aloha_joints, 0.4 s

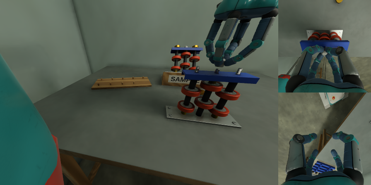R joints 130 80 -119 126 117 -71 37, 356 -285 218, 0 0 -100, 94 33 0, 57, tips 0 -35 123, 35 0 123, 0 35 123, -35 0 123. L joints 92 39 -71 99 -83 93 67, 432 80 175, 1 1 -100, 98 -21 1, 10, tips 0 11 122, 12 0 122, 0 -13 122, -12 0 122. Torso joints 447. Base. Head 44 30. Camera 142 63 215, 62 60 -50, 69 -72 0
[1.613, 0.675, -1.242, 1.720, -1.450, 1.615, 1.166, 0.08, 0.000, 0.011, 0.122, 0.012, 0.000, 0.122, 0.000, -0.013, 0.122, -0.012, 0.000, 0.122, 2.273, 1.402, -2.078, 2.196, 2.039, -1.246, 0.642, 0.45, 0.000, -0.035, 0.123, 0.035, 0.000, 0.123, 0.000, 0.035, 0.123, -0.035, 0.000, 0.123, 0.447, 0.000, 0.000, 0.000, 0.767, 0.521]

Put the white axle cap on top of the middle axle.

[1.595, 0.670, -1.254, 1.725, -1.470, 1.598, 1.168, 0.00, 0.000, -0.001, 0.115, -0.005, -0.001, 0.112, 0.000, 0.005, 0.112, 0.006, -0.001, 0.111, 2.273, 1.402, -2.078, 2.196, 2.039, -1.246, 0.642, 0.45, 0.000, -0.035, 0.123, 0.035, 0.000, 0.123, 0.000, 0.035, 0.123, -0.035, 0.000, 0.123, 0.447, 0.000, 0.000, 0.000, 0.767, 0.521]
